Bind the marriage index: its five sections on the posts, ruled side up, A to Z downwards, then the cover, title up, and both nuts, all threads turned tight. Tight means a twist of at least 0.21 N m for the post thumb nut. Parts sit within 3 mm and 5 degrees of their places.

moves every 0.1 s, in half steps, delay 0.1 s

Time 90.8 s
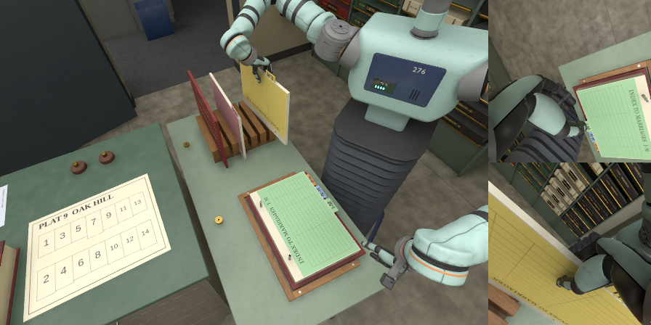C551 R505646468500600500592500539005t512529605i519546606m504548605e521587516 L560657305452562562437426525030t512482604i517440605m503440605e633603318

hold
R504492501
R506492499
R509492487
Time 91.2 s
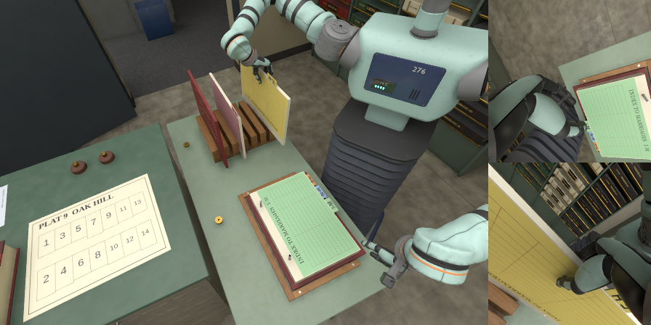C551 R506647467500600500592500539005t512529605i519546606m504548606e520587516 L560656305452562562437426525030t512482604i517440605m503440605e634603318

R514492474
R522492455
R530494437
R538492419
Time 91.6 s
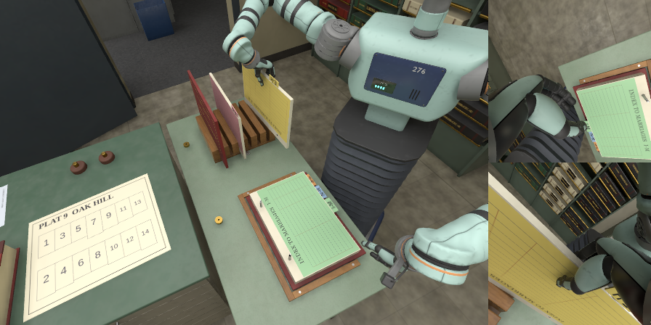C551 R508646461500600500592500539005t512529605i519546606m504548606e517588513 L561656305452562562437426525030t512482604i517440605m503440605e633603318

R543492407
R544492405t507534482m500489493
R544490405
R544490405e455492408
